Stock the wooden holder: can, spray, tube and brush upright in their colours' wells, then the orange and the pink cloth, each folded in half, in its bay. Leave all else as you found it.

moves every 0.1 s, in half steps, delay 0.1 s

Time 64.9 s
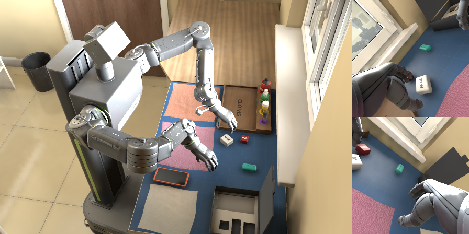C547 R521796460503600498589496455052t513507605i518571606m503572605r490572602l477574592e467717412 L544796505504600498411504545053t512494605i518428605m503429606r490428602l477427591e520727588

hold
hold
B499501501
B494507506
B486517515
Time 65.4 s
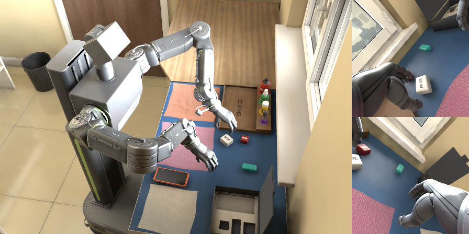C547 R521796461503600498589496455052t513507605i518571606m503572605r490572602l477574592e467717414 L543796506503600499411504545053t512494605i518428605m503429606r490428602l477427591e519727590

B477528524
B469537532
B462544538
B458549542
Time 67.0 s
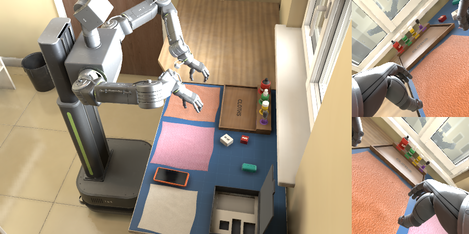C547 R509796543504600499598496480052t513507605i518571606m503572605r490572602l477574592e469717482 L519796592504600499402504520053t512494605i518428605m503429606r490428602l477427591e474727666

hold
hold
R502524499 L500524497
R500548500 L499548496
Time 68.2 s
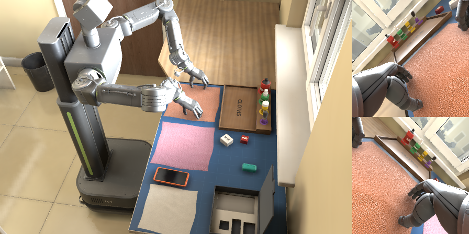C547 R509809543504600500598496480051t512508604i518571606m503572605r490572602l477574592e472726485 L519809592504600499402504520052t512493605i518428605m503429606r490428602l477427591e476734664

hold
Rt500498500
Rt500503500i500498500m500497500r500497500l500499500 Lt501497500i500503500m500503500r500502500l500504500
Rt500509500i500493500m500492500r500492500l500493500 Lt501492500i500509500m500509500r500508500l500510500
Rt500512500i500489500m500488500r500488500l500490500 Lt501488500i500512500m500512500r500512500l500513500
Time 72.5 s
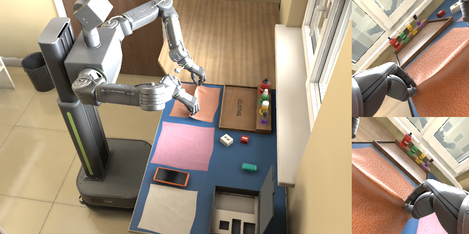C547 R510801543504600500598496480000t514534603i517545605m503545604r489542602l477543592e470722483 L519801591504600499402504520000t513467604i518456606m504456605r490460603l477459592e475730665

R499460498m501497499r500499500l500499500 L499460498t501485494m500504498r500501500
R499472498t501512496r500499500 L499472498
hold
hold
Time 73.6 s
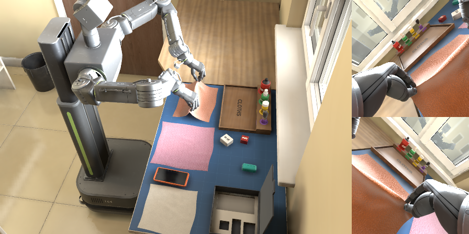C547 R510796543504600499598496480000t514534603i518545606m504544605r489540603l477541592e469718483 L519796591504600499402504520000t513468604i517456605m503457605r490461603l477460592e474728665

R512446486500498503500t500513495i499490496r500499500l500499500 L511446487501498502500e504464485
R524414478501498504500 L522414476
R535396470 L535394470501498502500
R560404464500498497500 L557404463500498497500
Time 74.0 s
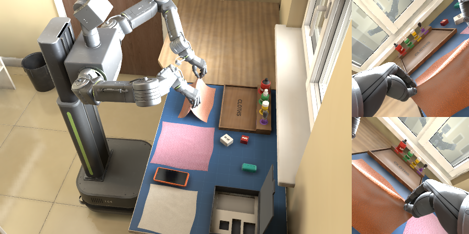C547 R513785541502600499598498480000t514534603i517545606m504544605r489539603l476540592e465712479 L522785589503600500402503519000t513468604i517456605m503457605r490461603l477460592e475721663

R584430459497496490500e481480484 L581428461499498491500e525470452
R602466463497496485500 L597466464497498485500e531490448
R610496468497498482500 L607494470496498484500e534508448
R609514473497500482500 L607514474496498484500e536522447
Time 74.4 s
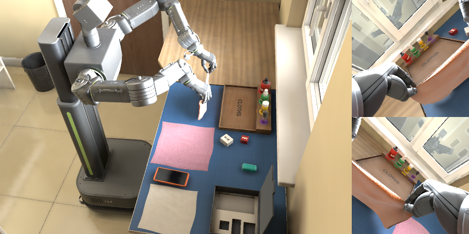C547 R527777535508600498598492482000t514534603i517545606m504544605r489539603l476540592e464710478 L536777583508600499402508518000t513468604i517456605m503457605r490461603l477460592e479718656

R607524477497500482500 L607524477496498484500e536530447
R601530479497500485500 L602530481498500484500e535534445
R595536481497500485500 L596536483498500484500e531538448
R584544484498500487500 L585542485498500484500e528540450
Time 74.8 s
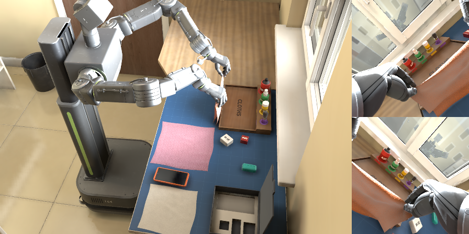C547 R544781532515599497597484482000t514534603i517545606m504544605r489539603l476540592e468716482 L553781580515599498403516518000t513468604i517456605m503457605r490461603l477460592e484722648

R575548485498500487500 L577548487497500485500
R569550487498500487500 L569552487498500487500
R567552486498500487500 L565554488498500487500
R565556488498500487500 L565554488498500487500
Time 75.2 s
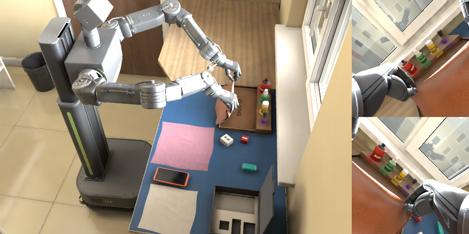C547 R557789529521598496596478482000t514534603i517545606m504544605r489539603l476540592e472724486 L565789577522597496404522517000t513468604i517456605m503457605r490461603l477460592e488729640

R563556489498500487500 L565556488498500487500
R563556489498500487500 L563556489497500490500
R562554490498500487500 L563554489499500488500
R559552489499500488500 L559550489497500490500
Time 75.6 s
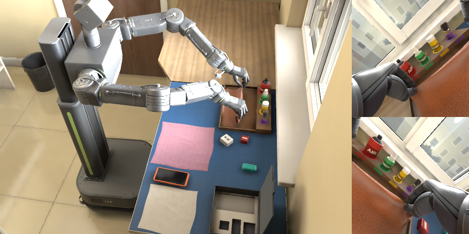C547 R567797527527596495594472483000t514534603i517545606m504544605r489539603l476540592e475733492 L576797576527596495405528517000t513467604i517456605m503457605r490461603l477460592e490737632

R550546491497500490500 L550544491499500488500
R533532494 L533532494
R516518498 L516518498
hold
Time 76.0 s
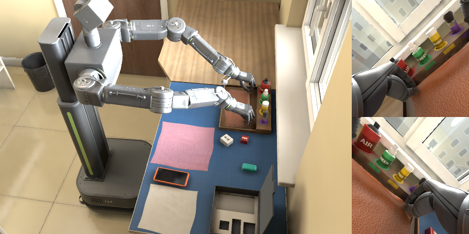C547 R575803526531595494593468483000t514534603i517545606m504544605r489539603l476540592e477741498 L583803574531595495407532517000t513467604i517456605m503457605r490461603l477460592e491744625

hold
hold
L497500500
hold
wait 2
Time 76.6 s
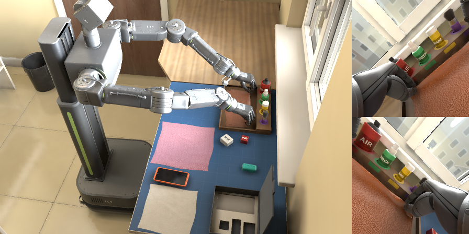C547 R575803526532595494593468483000t514534603i517545606m504544605r489539603l476540592e477741498 L584803574532595495407532517000t513467604i517456605m503457605r490461603l477460592e491744625

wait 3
R498498501t500511496i500492497m500497499r500502500l500502500 L498498501t501488496i500508497m500502499r499499500l499499500
R502496499t499500499i500501499m500505500r499510501l498508501 L500498500t501498498i501498499m500494500r499490501l498493501
R504496499t499488501i501512500m500513500r499518500l499517501 L503496500t500510501i501488500m500486501r499483501l499481501
R504494499t499484501i500515500m500513500r500519500l500518500 L504496499t500515501i500484500m500486500r500484500l501480500
R504494499t499485501i500513500m500512500 L504494499m500488500r501490499e503498480
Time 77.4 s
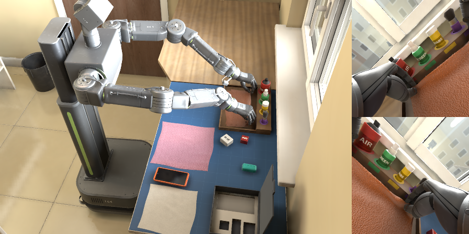C547 R576803526532595494593468483010t513529604i518551605m504552605r489551603l475552593e477742499 L584803574532595495407532517011t513471604i518449605m503447605r489449603l475448593e491744624

R504490499502500499500t500492500 L504490499m500494500r501492499
R503474498t500497500i500502500l501504499 L502472499i500498500l501498499
R496454498 L496452498
R473438500500500503500 L473438500500500503500l500499500
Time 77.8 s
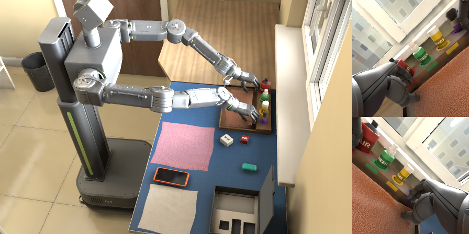C547 R577800526532595494593467483031t513518604i517561605m504561605r489561603l477562592e477740499 L585800574532595495407532517030t513482605i518439605m503439605r490439602l477438591e491742623

R444436501500500507500 L444436501500500507500
R406446503502500513500 L407448505501500512500e490438569
R379460503504500516500 L380462505502500516500
R361472502504500519500 L362474503504500519500
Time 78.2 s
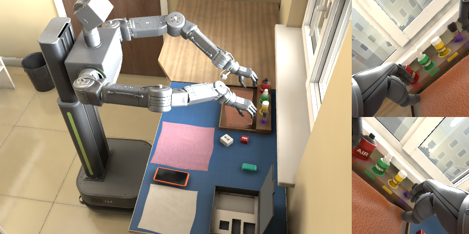C547 R568792526529596495594471483031t513518604i518561605m504561605r489561603l477563592e474731488 L577792574529596495406529517031t513482605i518439605m503439605r490439602l477437592e490733633

R354480497504500519500e459452419 L353480498505500521500
R353484485502500520500e451456419 L352484483505502521500
R356490468504500519500e445460417 L356488468504502519500
R361494447504500519500 L364494448503502518500
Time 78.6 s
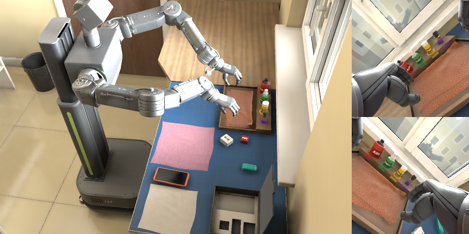C547 R546789525520598497596480482031t513518604i518561605m504561605r489561603l477563592e467723475 L555789573519598497403520517031t513482605i518439605m503439605r490439602l477437592e487727642

R370500429503500518500 L371498428503502515500e507480468
R380504412503500515500 L381504411502502513500e514484441
R390510399501502512500 L391508396504500512500
R400512389501502509500 L401512387503502510500
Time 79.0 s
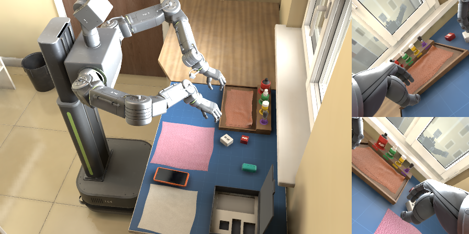C547 R526789514512599498598488482031t513518604i518561605m504561605r489561603l477563592e454721459 L535789562512599498402512518031t513482605i518439605m503439605r490439602l477437592e488724636

R407514385501502509500 L409514381501502509500e517504394
R412514381e375538412 L413514380500502507500e508490378
R412516381500502507500e367546421 L415514379e501488371
R415516382500502507500e359558431 L418514379501502504500e495496373
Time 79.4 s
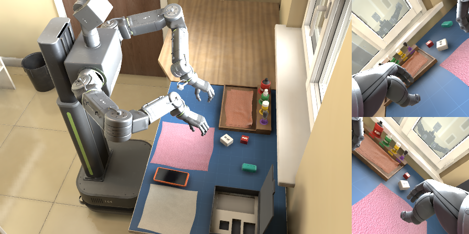C547 R512791496508600499598492481031t513518604i518561605m504561605r489561603l477563592e435726445 L521791544507600499402507519031t513482605i518439605m503439605r490439602l477437592e490723618

R418520386500502507500 L420518383501502504500e490514377
R432526406 L433526403
R448532431 L450532430e492536427
R469526461 L469526461500500503500e496534461
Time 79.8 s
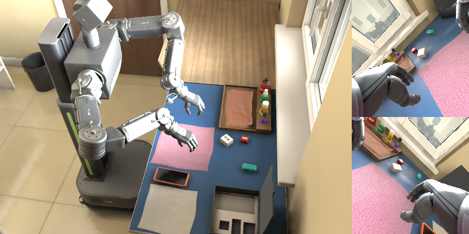C547 R500794479505600500598495480031t513518604i518561605m504561605r489561603l477563592e415734438 L509795526505600500402505520031t513482605i518439605m503439605r490439602l477437592e489725601

hold
hold
hold
hold
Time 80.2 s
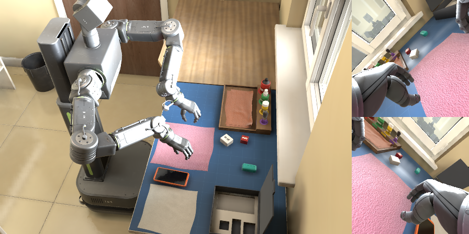C547 R497797475505600499598495480031t513518604i518561605m504561605r489561603l477563592e412735437 L507797522504600500402504520031t513482605i518439605m503439605r490439602l477437592e489728599

hold
hold
R500498503 L500498503
L501498504
R500498503
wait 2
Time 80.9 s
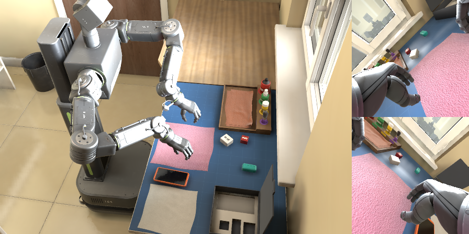C547 R497797475505600499598495480031t513518604i518561605m504561605r489561603l477563592e413735437 L507797522504600500402504520031t513482605i518439605m503439605r490439602l477437592e489728599

R500508503t500498500i500503500m500503500r500503499l500503500 L498508501t500502500i500497500m500498500r500497500l500497500
R500518503t500492500i500508500m500508500r500509499l500509500 L498518501t500508500i500492500m500492500r500492500l500494500e503526500
R500526503t500490500i500510500m500510500r500511500l500510500 L498528501t500510500i500490500m500490500r500490500l500491500e504540502
R498528501 L498530501l500493500e504546502
R497530502 L498532501l500495500e502536499
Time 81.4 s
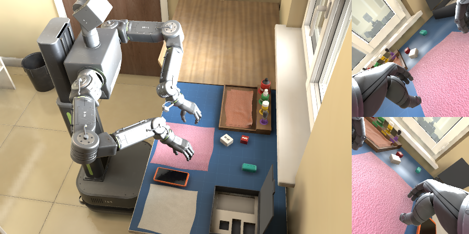C547 R498800475505600499598495480047t513510604i518569606m503569605r489570602l476572592e414735437 L507800522504600500402504520047t513490605i518431606m503431605r490430602l477429592e489733599

R497530502t500498500e508514501 L498530501e502528496
R497530502e510514500 L498530501e500530497
R498530501e506508501 L497530502e500534500
R500530503e513508501 L497530502e500538503
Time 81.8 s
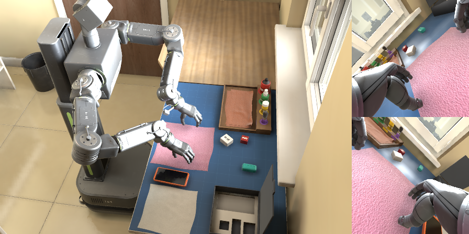C547 R497805475504600499598496480052t513507604i518571605m503571605r489572602l477573592e415737437 L507805522504600500402504520051t513492605i518429605m503429605r490428602l477426592e489738599

R500528503e511508505 L497528502e500538503
R498520501 L498520501
hold
hold
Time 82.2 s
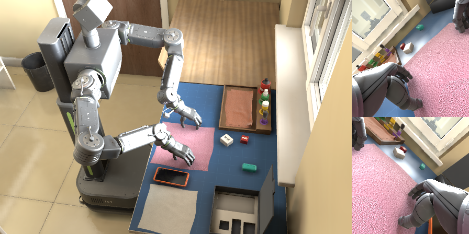C547 R497808476505600499598495480052t512507604i518571605m503571605r489572602l477573592e416738438 L507809522504600499402504520051t513492604i518429605m503429605r490428602l477426592e489742599

Lt500501500
R500508500500500500500
Lt500501500
Lt500501500
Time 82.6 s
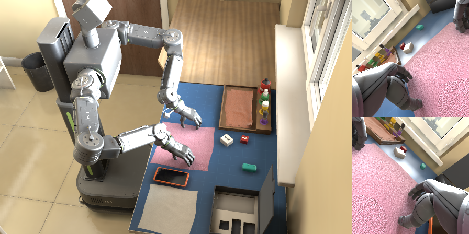C547 R497809476504600500598496480051t512507604i518571605m503571605r489572602l477573592e417738438 L507809522503600500402503520051t513493604i518429605m503429605r490428602l477426592e489742599

Rt501503501i500498500m500497501r500498500l500497500 Lt500497500i500503500m500503500r500503500l500502500
Rt501509500i500492500m500492500r500492500l500491500 Lt500491500i500508500m500508500r500508500l500507500
Rt501512500i500488500m500488500r500488500l500488500 Lt500487500i500512500m500512500r500512500l500511500
Rt501512500i500488500m500488500r500488500l500488500 Li500512500m500512500r500512500l500510499
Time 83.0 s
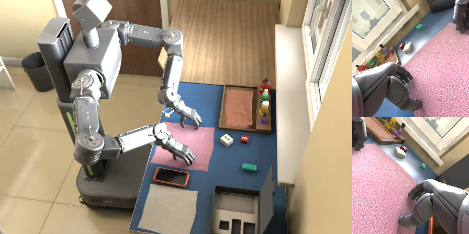C547 R497809476503600500598497480045t512508604i518566606m504566605r489567603l477567592e417738438 L506809522503600500402503520045t512491604i518434606m503434605r490434602l477431592e489742599

Rt501502500i500496500m500497500r500494500l500496500 Lt501498500i500504500m500503500r500506500
R502508499t501512499i500497499m500499499r500495500l500497500 Lt501488499i500503499m500501499r500504500l500506500
Rt501500500i500497500m500497500l500498500 Lt501500500i500503500m500503500r500503500l500502500
Ri500495500m500495500r500496500l500496500 Lt501493500i500504500m500502500r500505500l500506500
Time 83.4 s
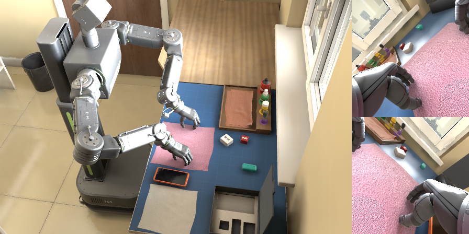C547 R497809476503600500598497480037t512509604i518558605m504559605r489557603l476559592e416738438 L506809522503600500402503520036t512490604i518442605m503441605r490443602l477441592e489742599

Lt502480497i500509498m500505499r500504500
Rt501512499i500496499m500499499r500496500l501496500 Lt500495500i500502500m500502500r500501500l500502500
Rt502526496i500491497m500497499r500496500 Lt501489500i500502500r500503500l500503500
Rt501503500i500500501m500499500r500500499l500501500 Lt502478496i499507498m501504499r500504500l500504500
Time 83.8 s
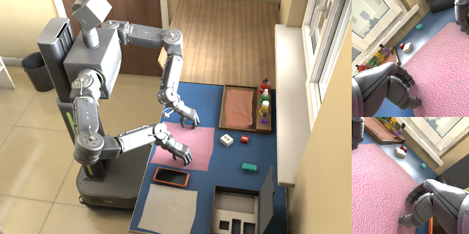C547 R497809476503600500598497480030t512510604i518551604m504554604r489552603l477554592e417738438 L506809522503600500402503520030t512489604i518448605m503445605r490447603l476445592e489742599

Rt502515499i500496500m500497500r500496500l500496500 Lt501492500i500501500m500501500r500501500l500501500
Rt501507500i500502501m500501501r500501500l499500500 Lt502479496i500506498m500504499r500504500l501504500
Rt502520497i500494498m500497499r500496500l500496500 Lt501488498i500501500m500501500r500501500l500501500
Rt501507500i500501500m500501500r500502500l500502500 Lt502476494i500507498m500504499r500503500l500503500
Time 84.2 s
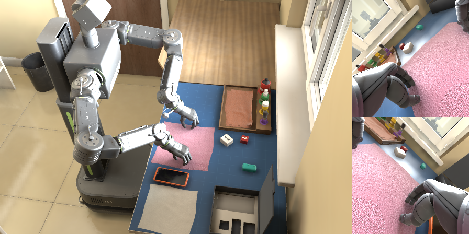C547 R497809476503600500598497480026t512512604i518549605m504553605r489551602l476553592e416738438 L506809522503600500402503520017t513480604i518453603m503448604r489451603l477449592e489742599

Rt502519497i500494498m500497499r500496500l501497500 L504506502t501492499i500499501m500501500r500499500l500499500
Rt503531491i499489496m500494498r500496500l500496500 Lt501489497i500503499m500503499r500503500l500503500
Rt504538487i499486494m500492497 Lt500498500i500501500m500502500r500504500l500504500
Rt504532488i499490496m500493498r500496500l500496500 Lt500501501i500500501m500501501
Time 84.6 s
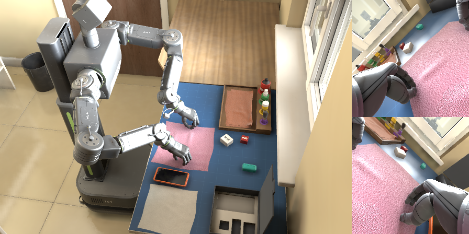C547 R497809476503600500598497480003t513528602i517540602m504548603r489547602l477549592e417738438 L507809522504600500402504520000t514466601i517456603m503451603r489452603l476451592e489743599

Rt500491505i501513504m500507503r500505500l500502500 Lt500504502i500498502r500503499l501503500
Rt501489505i501516504r501509500l500507500
Ri502517504r501510499 Lt499504502m500501501r500502500l500502500
Rt501490503i502514503m500506502r500505500l500505500 Lt499504502r500502500l500502500
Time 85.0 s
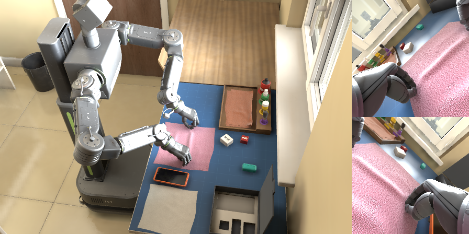C547 R497809476504600499598496480006t512532602i517550604m504551604r490553602l476553592e416738438 L507809522504600499402504520001t513468602i517457604m503452604r489456602l477455592e489742599

Rt501490503i502512502m500505502r500501500
Rt501489503i501511502 Li500499501r500502500l500502500
Rt501488502m500504501
Rt501487502
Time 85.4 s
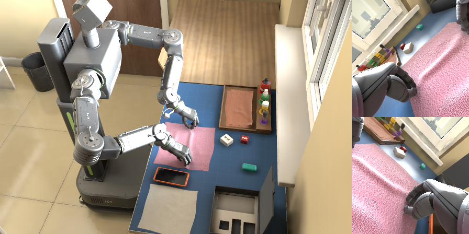C547 R498809475505600499598495480012t512530603i518556606m504553605r490554602l476555592e416738438 L507809522504600499402504520001t513468603i517456605m503452605r489458602l477457592e489742599

Lm500501500r500501500
Rt501487503i500505501m499502501 Ll500501500
Rt501493502i500501500m500501500r500498500l501498500
Rt501502500i499495499m500498500r500495500l501496500
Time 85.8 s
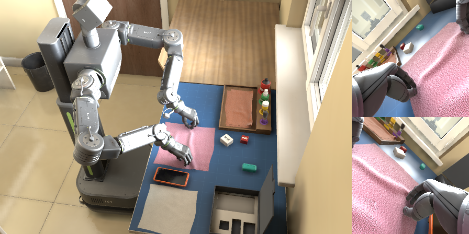C547 R498809475505600499598495480016t513528604i518558606m503555606r490554602l477555592e416738438 L507809522504600499402504520001t513468603i517456605m503453605r489460602l476458592e489742599

Rt501508498i499491498m500496499l500496500
hold
Rt501509497i500494498m500495498r500498500l500498500 Lt499502501i500501500m500502500
R500500500t502512496i500495499m500495499r500498500 L497500502t500497499i500503499m500503499
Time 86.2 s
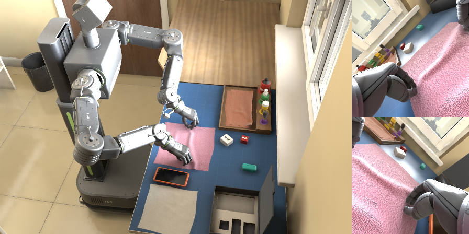C547 R497809476504600499598496480007t512531603i517549604m503552605r490549602l477551592e416738438 L507809522504600499402504520001t513468603i517456605m503452605r489460602l477459592e489742599

R500496500t502512496i500496499l500498500 L498496501t500491497i500507498m500505499r500501500e500486500
Ri500497499 Lt501489495i499508497m500506498e499488496
Rt501505498i500497499m500498500r500498500l500498500 L497496502t501490496l500501500
Rt501505498i500496499 Li499508497m500503499r500501500
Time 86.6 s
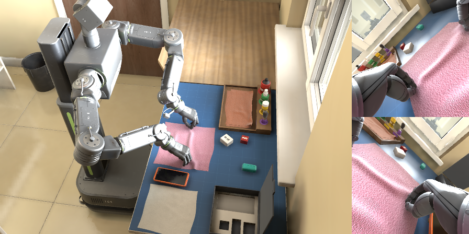C547 R498809475504600499598496480000t514539601i518547604m503548604r490547602l477549592e416738438 L507809522504600500402504520000t512464602i517458605m503457604r489460602l476459592e489741599

Rt499494504i500500502m500497501r500496500l500494500 Li500508497r500501500
Rt499495504r500496500 L500498503t501502503i501503500m500502502r500501500l501501500
R500496503t499497503i500497501m500497501l501497500 L500496503i501503500
R500490503t500502501i500495500m500496500r500498500 L500490503t501499502i500504499m500503501
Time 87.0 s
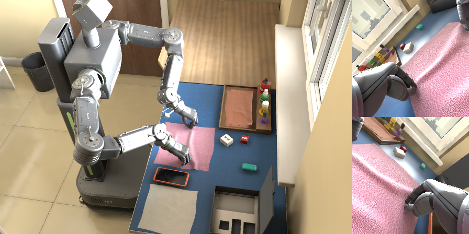C547 R497809475504600499598496480000t513535604i518547606m503545605r490543602l477543592e416738438 L507809522504600500402504520000t512467604i518458605m503459605r489461602l477460592e489741599

R500482503t500504500i500494499m500495500r500496500l500496500 L498482501t500495500m500503500
R498470501t500505500i500494499m500495500r500496500 L498472501t500493500e502478499
R498460501t500506499i500494498m500495500r500496500e492498496 L498462501t501492499e499464498
R498462501t501509497i499495498m500498499r500498500e490496500 L498462501t502489496i499507497m501504498
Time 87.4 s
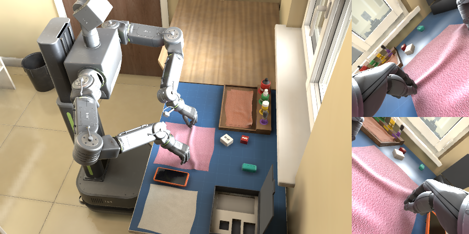C547 R497805475504600499598496480000t512535606i518543606m503541606r490539602l476540592e415737437 L507805522504600500402504520000t512466606i518459605m503460606r489462602l477460592e490738599

R500472503t500502499i499499500m500501499r500503500l501504500 L498472501t502482493i498510496m501506497
Lt501498499i499500500m500498499r500496500l500496500
Rt501506498i500495499m501499499
Rt501506498 Lr500497500
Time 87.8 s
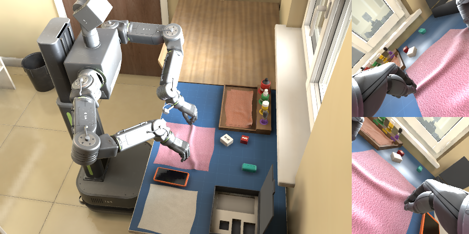C547 R498802475504600499598496480000t512536605i518544606m503542605r490542602l477543592e414737437 L507802522504600500402504520000t512465605i517457606m503459606r489459602l477458592e489735599

Rt501503499i500497499m500499500
Rt501502499 Lt501497499i500502499
hold
Lt501496499m500501500
